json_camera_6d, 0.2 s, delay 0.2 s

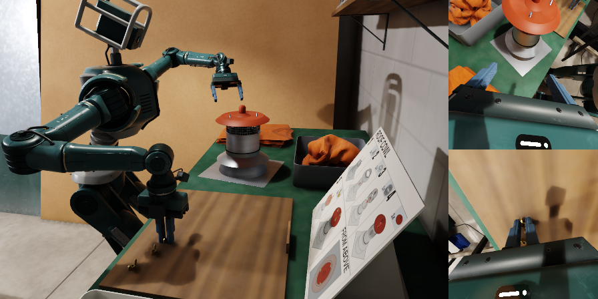R -144 219 813, 2 95 32, 96 7 -26, 12. L 19 -224 1417, 16 88 -44, -98 9 -18, 104. Base. Camera 1311, -3 -94 -33
{"right": {"position": [-0.144, 0.219, 0.813], "rotation": [0.268, -0.313, 0.911, 0.963, 0.069, -0.260], "gripper": 0.012}, "left": {"position": [0.019, -0.224, 1.417], "rotation": [0.123, -0.461, -0.879, -0.979, 0.086, -0.182], "gripper": 0.104}, "base": [0.000, 0.000, 0.000]}

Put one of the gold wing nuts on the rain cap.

{"right": {"position": [-0.141, 0.193, 0.813], "rotation": [0.268, -0.313, 0.911, 0.963, 0.069, -0.260], "gripper": 0.000}, "left": {"position": [0.019, -0.224, 1.417], "rotation": [0.123, -0.461, -0.879, -0.979, 0.086, -0.182], "gripper": 0.104}, "base": [0.000, 0.000, 0.000]}
